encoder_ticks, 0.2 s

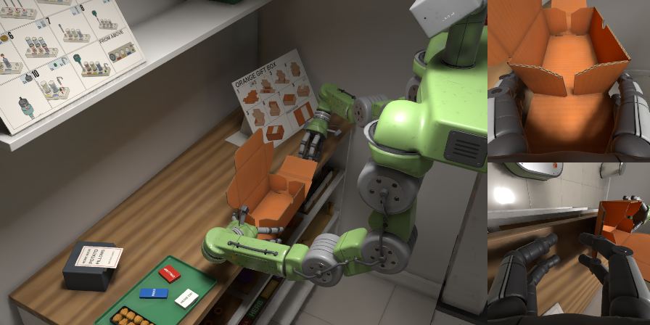R joints 44 42 15 23 93 -147 -71, 487 -411 909, -1 73 -69, -1 69 73, 30, tips 19 -23 147, 18 23 147, -18 23 147, -18 -23 146. L joints 1 -7 44 44 98 -106 25, 488 -20 889, 0 -90 -44, -100 1 0, 126, tips 19 76 146, 18 -75 146, -18 -78 145, -18 78 145. Torso joints 775. Base. Camera -57 1054 1961, 40 -72 -57, -88 -48 0
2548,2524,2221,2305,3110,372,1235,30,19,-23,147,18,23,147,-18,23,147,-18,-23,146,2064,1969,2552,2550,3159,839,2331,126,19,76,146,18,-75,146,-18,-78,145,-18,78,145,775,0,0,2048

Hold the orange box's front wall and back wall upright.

2538,2489,2239,2307,3133,381,1239,30,19,-23,147,18,23,146,-18,22,146,-18,-23,146,2066,1969,2552,2549,3161,837,2331,120,19,75,147,18,-73,147,-18,-78,145,-18,77,145,775,0,0,2048
